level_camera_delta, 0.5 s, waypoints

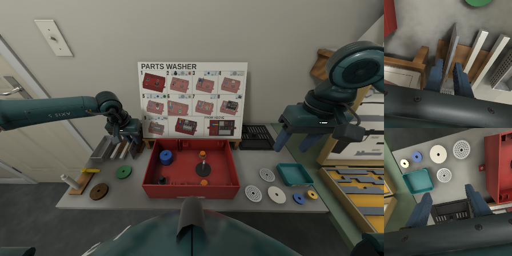R 269 274 227, 2 100 1, -100 2 2, 59. L -252 414 378, 1 98 18, -100 0 1, 20. Base. Head 0 42. Camera 479, 0 67 74, 100 0 0

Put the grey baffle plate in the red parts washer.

R500500500 L500500500500499500480 B500500500
